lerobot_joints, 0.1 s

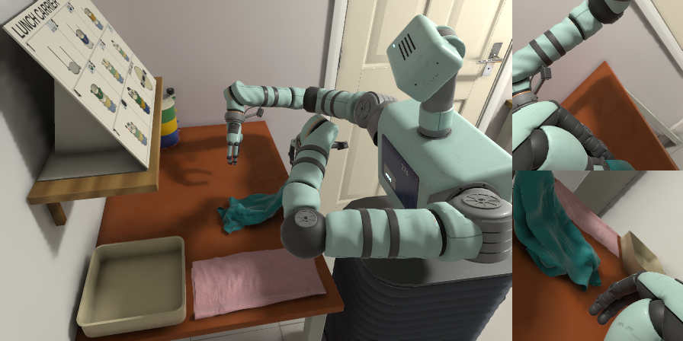R joints 32 71 -7 97 134 -94 -24, 486 -343 87, 2 5 -100, 30 95 6, 35, tips 13 16 104, 18 64 105, 3 64 105. L joints 97 16 -65 112 83 -79 64, 317 -195 151, 2 -8 -100, -23 97 -9, 0, tips 10 -33 105, 16 -40 105, 3 -41 106. Torso joints 175. Base. Camera 551 629 753, -11 -80 -59, -99 13 1
{"right_j1.pos": 32.2, "right_j2.pos": 71.3, "right_j3.pos": -7.2, "right_j4.pos": 97.3, "right_j5.pos": 134.1, "right_j6.pos": -94.4, "right_j7.pos": -24.4, "right_grip.pos": 44, "right_thumb_x.pos": 12.8, "right_thumb_y.pos": 16.2, "right_thumb_z.pos": 104.1, "right_index_x.pos": 17.7, "right_index_y.pos": 63.7, "right_index_z.pos": 105.0, "right_middle_x.pos": 3.4, "right_middle_y.pos": 64.2, "right_middle_z.pos": 105.2, "left_j1.pos": 97.5, "left_j2.pos": 15.7, "left_j3.pos": -65.5, "left_j4.pos": 112.4, "left_j5.pos": 82.7, "left_j6.pos": -78.9, "left_j7.pos": 64.5, "left_grip.pos": 0, "left_thumb_x.pos": 9.5, "left_thumb_y.pos": -33.1, "left_thumb_z.pos": 105.3, "left_index_x.pos": 15.8, "left_index_y.pos": -40.3, "left_index_z.pos": 104.6, "left_middle_x.pos": 2.7, "left_middle_y.pos": -40.7, "left_middle_z.pos": 106.5, "t1.pos": 175.5, "forward.pos": 0.0, "left.pos": 0.0, "turn_left.pos": 0.0}

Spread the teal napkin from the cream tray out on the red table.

{"right_j1.pos": 36.7, "right_j2.pos": 67.6, "right_j3.pos": -12.2, "right_j4.pos": 98.3, "right_j5.pos": 131.4, "right_j6.pos": -94.7, "right_j7.pos": -23.5, "right_grip.pos": 42, "right_thumb_x.pos": 12.8, "right_thumb_y.pos": 18.2, "right_thumb_z.pos": 104.1, "right_index_x.pos": 17.8, "right_index_y.pos": 63.3, "right_index_z.pos": 104.9, "right_middle_x.pos": 3.4, "right_middle_y.pos": 64.0, "right_middle_z.pos": 105.3, "left_j1.pos": 97.5, "left_j2.pos": 15.7, "left_j3.pos": -65.5, "left_j4.pos": 112.4, "left_j5.pos": 82.7, "left_j6.pos": -78.9, "left_j7.pos": 64.5, "left_grip.pos": 0, "left_thumb_x.pos": 13.5, "left_thumb_y.pos": -48.7, "left_thumb_z.pos": 100.2, "left_index_x.pos": 16.3, "left_index_y.pos": -31.3, "left_index_z.pos": 100.6, "left_middle_x.pos": 3.8, "left_middle_y.pos": -34.1, "left_middle_z.pos": 102.9, "t1.pos": 175.5, "forward.pos": -0.1, "left.pos": 0.2, "turn_left.pos": 0.0}
